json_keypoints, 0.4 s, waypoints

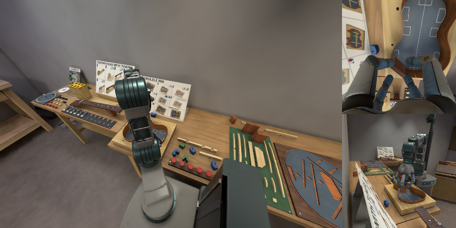R 374 -403 155, 3 -4 -100, 67 74 -1, 39, tips 0 -29 157, 36 0 158, 0 29 157, -36 0 158. Base. Head -69 43. Camera -31 85 694, 26 -68 -68, -94 -35 0
{"arm": {"points": [370.3, -397.8, 275.1, 354.3, -424.7, 155.5, 394.2, -381.0, 155.0], "thumb": [0.0, -29.0, 157.3], "index": [36.4, 0.0, 157.6], "middle": [0.0, 29.3, 157.4], "ring": [-36.3, 0.0, 157.7]}, "base": [0.0, 0.0, 0.000], "head": [-1.210, 0.752]}

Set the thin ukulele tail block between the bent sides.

{"arm": {"points": [413.8, -334.3, 249.2, 419.9, -357.8, 129.6, 424.4, -313.7, 129.4], "thumb": [0.0, -22.7, 155.0], "index": [35.9, 0.0, 157.5], "middle": [0.0, 18.7, 153.2], "ring": [-36.3, 0.0, 157.6]}, "base": [0.1, 0.0, 0.000], "head": [-1.209, 0.752]}
